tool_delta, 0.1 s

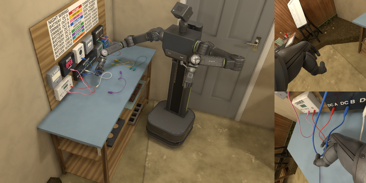R -275 1224 1695, 40 25 -88, -75 64 -15, 15, tips 14 20 91, 14 59 91, 6 36 63, -8 34 55, -18 33 50. L 354 1058 1333, -13 99 3, 23 0 97, 12, tips 14 -22 91, 14 -57 91, 5 -36 62, -8 -34 56, -18 -33 50. Base. Camera 2120, 2 64 77, 100 -3 0

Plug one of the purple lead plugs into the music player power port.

R504480526491467476500t500500500i500500500m500500500r500500500l500500500 L500500500500500500501t500500500i500500500m499500500r500499500l500500500
